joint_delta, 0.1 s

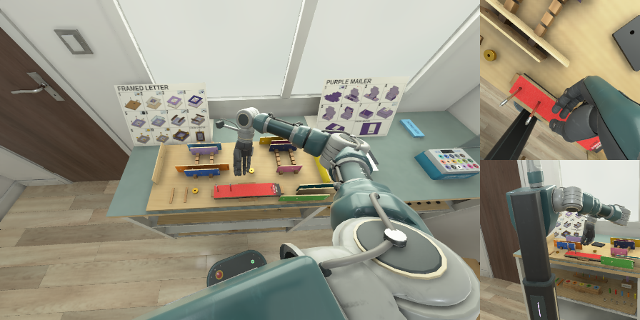R joints 54 42 -67 85 90 -93 52, 434 -119 887, -83 32 -45, 48 1 -88, 8, tips 16 36 125, 22 59 126, 4 58 124, -13 55 121, -28 56 110. Torso joints 756. Base. Head -18 56. Camera 122 -26 1465, 53 -17 -83, -31 -95 0

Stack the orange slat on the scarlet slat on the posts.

R527515503598430524585501t500501500i500499500m500501501r500504500l500505500 B500500500
